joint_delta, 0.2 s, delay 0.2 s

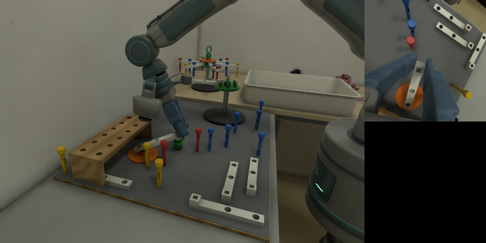R joints -5 50 77 1 79 -2, 584 54 105, -43 -3 -90, -12 99 2, 21. Torso joints 142. Base. Camera 485 648 409, 15 -90 -41, -98 -18 3

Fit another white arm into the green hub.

R500483532500518500488 B500500500
